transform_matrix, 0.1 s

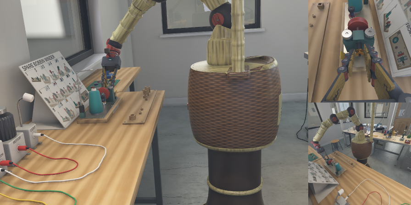R 614 -54 80, -9 74 -66, 99 12 0, 22. Base. Camera -76 1525 471, 27 -92 -28, -96 -26 -7
matrix: -0.082 0.993 -0.089 0.614 0.660 0.121 0.742 -0.054 0.747 0.002 -0.665 0.080; gripper: 0.022
base: 0.000 0.000 0.000

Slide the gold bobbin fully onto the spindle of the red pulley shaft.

gripper: 0.031
